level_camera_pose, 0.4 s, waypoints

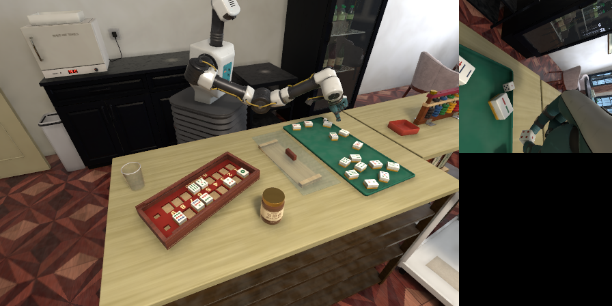R 511 531 985, 46 88 -9, 27 -4 96, 2, tips 15 35 124, 15 61 125, 7 43 71, -10 40 63, -21 39 56. Base. Camera 611, -2 60 80, 100 3 0
R628633496546588491527496596002t500500500i500500500m500500500r500500500l500500500 B500500500

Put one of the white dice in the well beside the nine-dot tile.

R614620478542588480548497588000t502514495i502486495m500500496r500500497l500500497 B501500500
